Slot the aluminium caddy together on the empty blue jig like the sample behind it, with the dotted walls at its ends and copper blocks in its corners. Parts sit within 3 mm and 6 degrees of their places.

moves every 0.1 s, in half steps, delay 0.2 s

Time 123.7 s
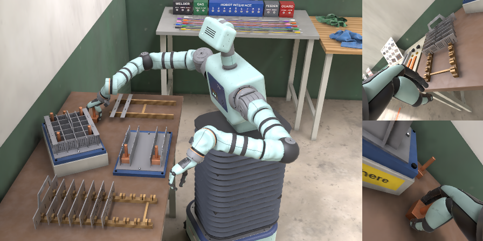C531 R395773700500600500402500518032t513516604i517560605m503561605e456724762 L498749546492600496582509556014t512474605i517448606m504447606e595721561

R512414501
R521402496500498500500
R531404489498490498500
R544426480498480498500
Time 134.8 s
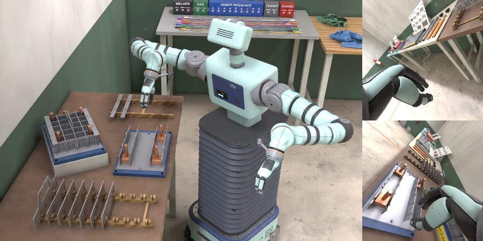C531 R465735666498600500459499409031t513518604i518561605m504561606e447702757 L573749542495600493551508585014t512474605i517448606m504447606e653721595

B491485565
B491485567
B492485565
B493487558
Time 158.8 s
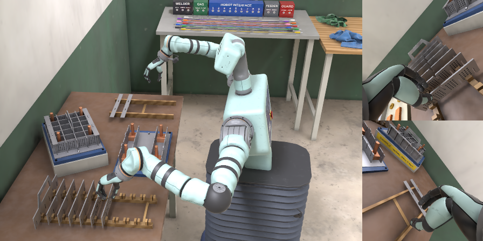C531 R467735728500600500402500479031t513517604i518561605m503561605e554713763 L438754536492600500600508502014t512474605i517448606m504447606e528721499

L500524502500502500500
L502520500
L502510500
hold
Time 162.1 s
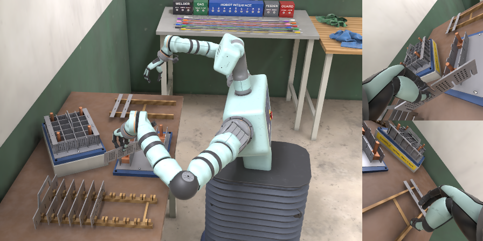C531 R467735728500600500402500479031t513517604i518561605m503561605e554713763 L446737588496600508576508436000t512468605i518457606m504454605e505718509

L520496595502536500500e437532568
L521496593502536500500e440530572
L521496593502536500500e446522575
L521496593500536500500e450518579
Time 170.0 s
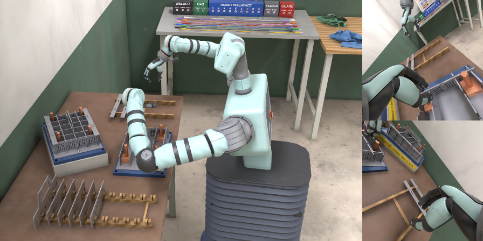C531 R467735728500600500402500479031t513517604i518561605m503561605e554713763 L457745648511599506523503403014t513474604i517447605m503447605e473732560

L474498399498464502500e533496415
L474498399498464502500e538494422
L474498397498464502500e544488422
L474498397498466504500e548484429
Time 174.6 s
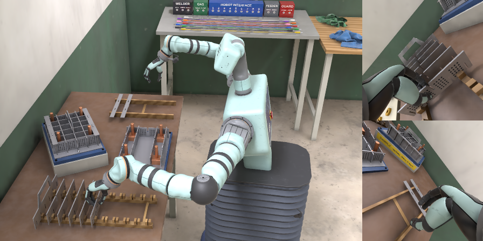C531 R467735728500600500402500479031t513517604i518561605m503561605e554713763 L427763539491600501600509498008t513471604i517451605m503451605e519716502

Lt500497501i500505500m500501500
Lt500496500i500502500m500500499
Lt500498499i500503498m500503498
Lt500494497i500506497m500506498
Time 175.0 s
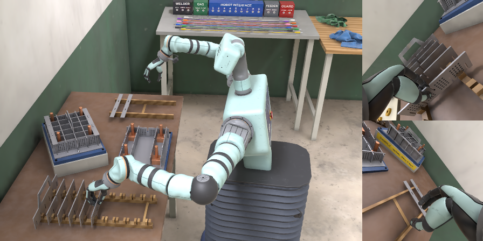C531 R467735728500600500402500479031t513517604i518561605m503561605e554713763 L427763539491600501600509498001t513468605i517455606m503454606e519716502

hold
Li500504498m501504499
Lt501494498i500503498
hold
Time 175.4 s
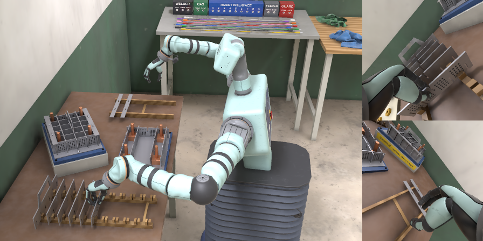C531 R467735728500600500402500479031t513517604i518561605m503561605e554713763 L427763539491600501600509498000t513468604i518457606m503456606e519716502

hold
L504478500504500500500
L504454498506500501500
L504428498504500500500
L504412500502502498500
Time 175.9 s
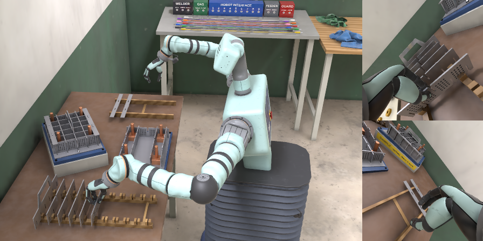C531 R467735728500600500402500479031t513517604i518561605m503561605e554713763 L427760539491600502600509498000t513469604i518458605m504456606e519715502

L505404509502506500500
L510410517500512500500
L517442532500522500500
L524478545500532500500e498512498
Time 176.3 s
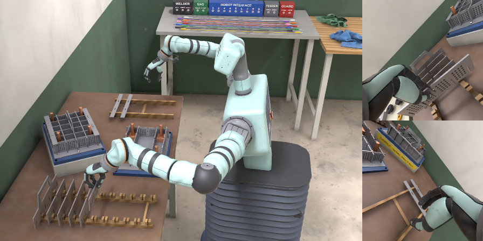C531 R467735728500600500402500479031t513517604i518561605m503561605e554713763 L427742540491600504599509495000t513469604i518458605m504457606e520706502

L527494549502536500500
L525498549502536500500
L525498551500536500500
L525496551500536500500
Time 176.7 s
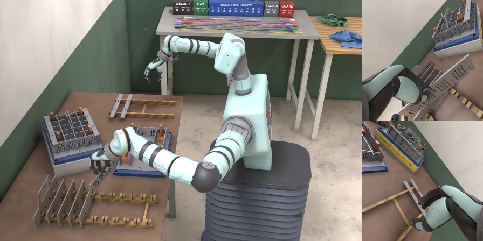C531 R467735728500600500402500479031t513517604i518561605m503561605e554713763 L432737550493600506596509472000t513469604i518458605m504457606e520705503

L525496551502536500500
L527496551502538500500
L527496551500538500500
L525496551500536500500
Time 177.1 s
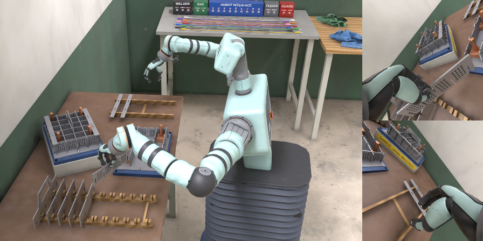C531 R467735728500600500402500479031t513517604i518561605m503561605e554713763 L437737562494600508584509447000t513469604i518458605m504457606e517710503

L525496551500536500500
L525496551502536500500
L525496553502536500500t502492498i499501499m500501499
L525496551500536498500
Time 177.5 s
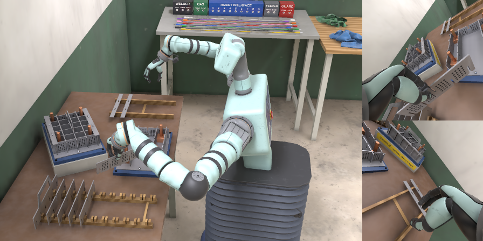C531 R467735728500600500402500479031t513517604i518561605m503561605e554713763 L442737573496600509566509425000t513469604i518458605m504456606e512715505

L525496551500536500500
L525496551500536500500
L525496551500536500500
L523496551502536500500
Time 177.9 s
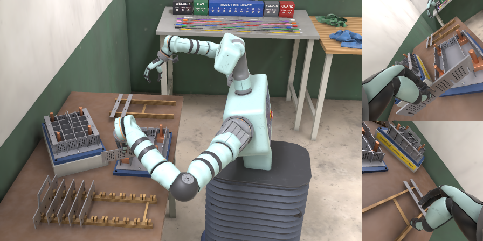C531 R467735728500600500402500479031t513517604i518561605m503561605e554713763 L447737585499600509543509410000t513469605i517458605m504456606e504720510

L523496551502536500500
L525496551500536500500
L525496551500536500500
L523500549502534500500
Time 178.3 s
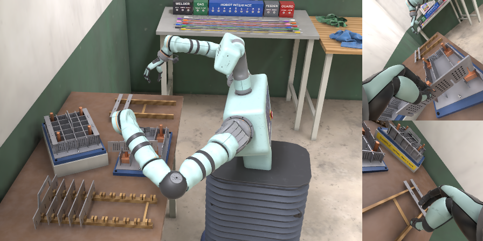C531 R467735728500600500402500479031t513517604i518561605m503561605e554713763 L452736596502600510516509402000t513469605i517458605m504456606e496724516

L518520538502526500500e474530536
L514540524500516500500e487540525
L509546511500508498500
L504538502
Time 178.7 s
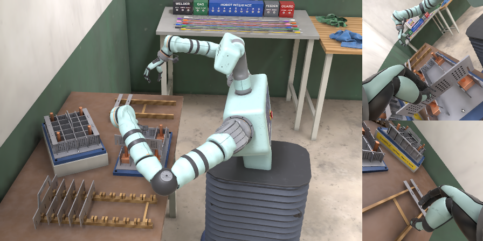C531 R467735728500600500402500479031t513517604i518561605m503561605e554713763 L456740606504600509494509401000t513469605i517458605m504456606e489728525

L502520498
L502504498
hold
hold
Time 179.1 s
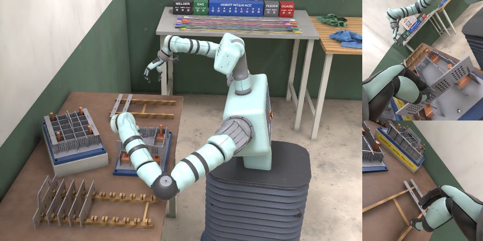C531 R467735728500600500402500479031t513517604i518561605m503561605e554713763 L456747607505599509492510401000t513469605i517458605m504456606e489733526

L502498500498498500500
L502500500494494497500
L502500500492492497500
L500500500492492497500
L500500500494494495500
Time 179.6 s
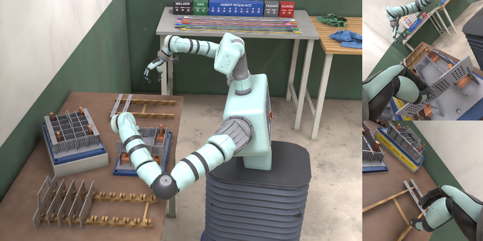C531 R467735728500600500402500479031t513517604i518561605m503561605e554713763 L456747607506600507494508400000t513469605i517458605m504456606e489733526

L502500500494494495500
hold
L502496500
hold
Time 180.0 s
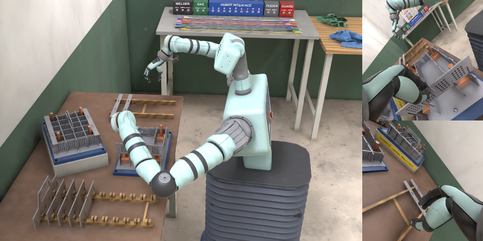C531 R467735728500600500402500479031t513517604i518561605m503561605e554713763 L456748607509600502499502400000t513469605i517458605m504456606e488731527

hold
L502506498500502500500
L502516498500502498500
L500522498
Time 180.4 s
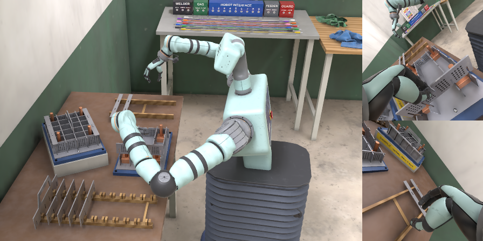C531 R467735728500600500402500479031t513517604i518561605m503561605e554713763 L456748607509600502500502400000t513469604i517457606m504456606e488731527

L502526500
L502526500
L502522498
L502514498
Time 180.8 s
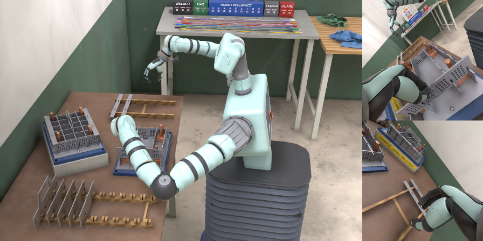C531 R467735728500600500402500479031t513517604i518561605m503561605e554713763 L456754607510600502499502400000t513469604i517457606m504456606e489734527

hold
hold
hold
L502506498502502500500
L502514498
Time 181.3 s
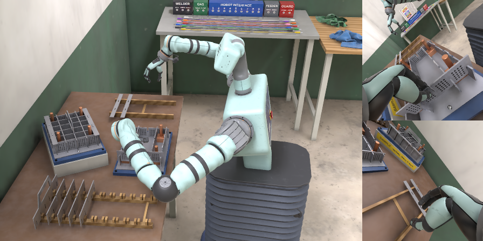C531 R467735728500600500402500479031t513517604i518561605m503561605e554713763 L456757607510600502499502400000t513469604i517457606m504456606e490736527

L502518498502500500500
L502516498
hold
Lt501494498i500501499m500501500
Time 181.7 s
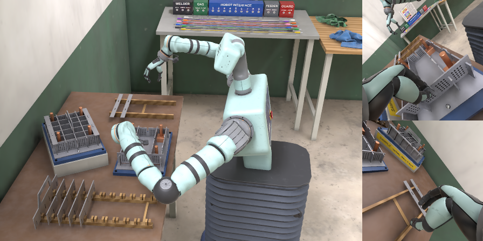C531 R467735728500600500402500479031t513517604i518561605m503561605e554713763 L456760607510599503498503400000t513468604i517457606m504456606e490738526

Lt500498499i500501500
Lt500501500i500499500m500499500
Lt500501500
Lt500502500i500498501m500498500
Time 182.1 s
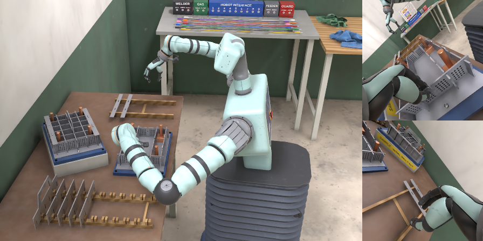C531 R467735728500600500402500479031t513517604i518561605m503561605e554713763 L456762607510599503498503400000t513469604i517457606m504455606e491739526

Lt500502500i500495501m500497500
Lt500505500i500492500m500493500
Lt500505500i500490500
Lt500502500i500493500
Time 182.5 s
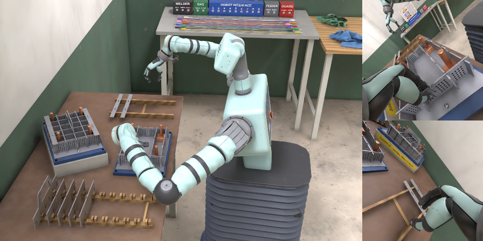C531 R467735728500600500402500479031t513517604i518561605m503561605e554713763 L456762607509599503498503400004t513471605i517455606m504454606e491739526

Li500497500
Lt500499500
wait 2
L502478498
L504460502t500502500i501498500m500498500
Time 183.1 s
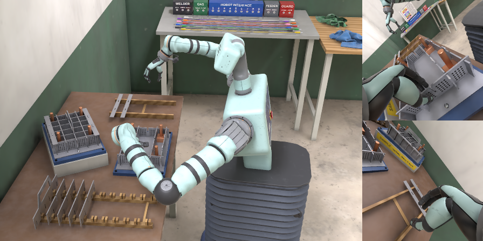C531 R467735728500600500402500479031t513517604i518561605m503561605e554713763 L456762607510599503498503400015t513474605i517447606m504448606e491739526

L512448517500502504500t500507500i501493500m500492500
L521444534497504506500t500512500i500488500m500487500
L536462562497506510500t500512500i500488500m500487500
L552482582497508512500i500492499m500492499e464502555
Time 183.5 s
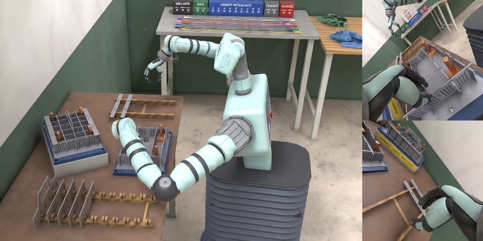C531 R467735728500600500402500479031t513517604i518561605m503561605e554713763 L457755609508600503498503400019t513477605i518445606m504445606e489735527

L566494579497506508500e468508553
L576502566500502504500t500502500e477508544
L568522547e491520531
L549542529e502536520
